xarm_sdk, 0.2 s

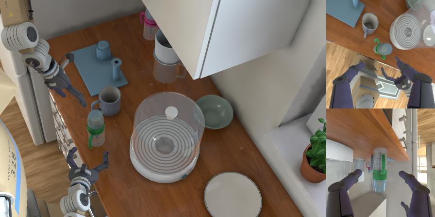R 357 30 92, 43 82 -37, -89 46 0, 89, tips 0 -53 146, 0 52 147. L 343 148 254, 35 -14 -93, 51 -80 32, 75, tips 0 46 146, 0 -45 146. Base. Camera 181 -718 1537, 27 48 -83, 93 -37 9
right.set_servo_cartesian([357.0, 29.9, 92.4, 179.5, 68.0, -118.1])
right.set_gripper_position(597)
right.move_thumb(0.0, -52.9, 146.1)
right.move_index(0.0, 52.2, 146.8)
left.set_servo_cartesian([342.6, 148.2, 254.1, 161.2, -11.8, 36.5])
left.set_gripper_position(504)
left.move_thumb(0.0, 46.1, 145.7)
left.move_index(0.0, -45.2, 146.2)
base.move(0.0, 0.0, 0.0)

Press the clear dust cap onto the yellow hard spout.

right.set_servo_cartesian([355.3, 29.8, 91.5, 179.3, 68.0, -118.3])
right.set_gripper_position(595)
right.move_thumb(0.0, -53.5, 146.1)
right.move_index(0.0, 52.4, 147.0)
left.set_servo_cartesian([341.3, 147.6, 254.7, 161.3, -11.8, 36.5])
left.set_gripper_position(507)
left.move_thumb(0.0, 46.4, 145.5)
left.move_index(0.0, -46.3, 146.1)
base.move(0.1, -0.1, 0.0)
